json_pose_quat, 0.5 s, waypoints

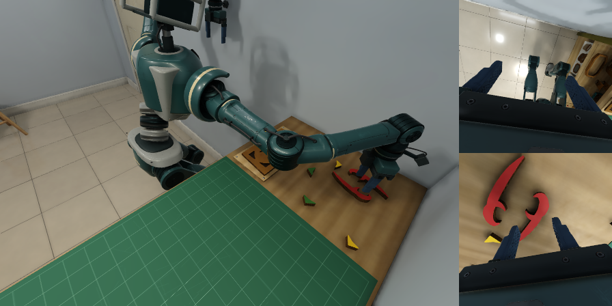R 270 -717 70, 0 -2 -100, -79 -61 1, 57. L 394 185 270, 0 0 -100, 0 -100 0, 110. Base. Camera -340 -719 578, 50 52 -70, 74 -67 4
{"right": {"position": [0.270, -0.717, 0.070], "rotation": [0.007, 0.898, -0.440, 0.004], "gripper": 0.057}, "left": {"position": [0.394, 0.185, 0.270], "rotation": [0.000, 1.000, 0.000, 0.000], "gripper": 0.110}, "base": [0.000, 0.000, 0.000]}

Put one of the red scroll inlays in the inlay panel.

{"right": {"position": [0.265, -0.706, 0.067], "rotation": [0.008, 0.999, 0.036, 0.002]}}
